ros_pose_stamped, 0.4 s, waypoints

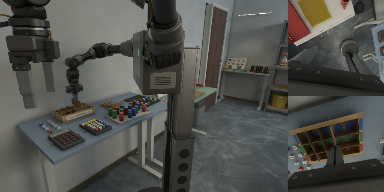R 543 -443 113, 0 0 -100, -78 -63 0, 2. L 415 481 434, 0 0 -100, 0 -100 0, 110. Base. Camera 258 890 545, -17 -94 -30, -98 18 1
right_pose: {position: {x: 0.5432, y: -0.4427, z: 0.1132}, orientation: {x: -0.902, y: 0.432, z: -0.001, w: 0.001}}
right_gripper: {position: 0.0020}
left_pose: {position: {x: 0.4151, y: 0.4808, z: 0.4336}, orientation: {x: 1.000, y: 0.000, z: 0.000, w: 0.000}}
left_gripper: {position: 0.1100}
base: {forward: 0.0000, left: 0.0000, turn_left: 0.000}

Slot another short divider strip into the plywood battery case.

right_pose: {position: {x: 0.5435, y: -0.4428, z: 0.0768}, orientation: {x: -0.902, y: 0.431, z: -0.001, w: 0.001}}
right_gripper: {position: 0.0000}
left_pose: {position: {x: 0.4148, y: 0.4803, z: 0.4340}, orientation: {x: 1.000, y: 0.000, z: 0.000, w: 0.000}}
base: {forward: 0.0001, left: 0.0000, turn_left: 0.001}
